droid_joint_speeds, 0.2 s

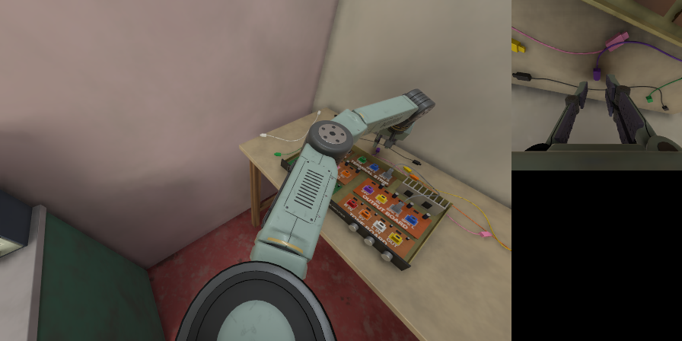R joints 20 95 96 45 96 67 147, 832 -524 49, 38 -25 -89, 56 83 0, 30. Torso joints 619. Base. Camera 235 0 547, 67 0 -75, 0 -100 0

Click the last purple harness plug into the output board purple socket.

[-0.09, -0.01, 0.04, 0.20, 0.08, -0.10, -0.15, 0.75, 0.000, 0.000, 0.000, 0.00]
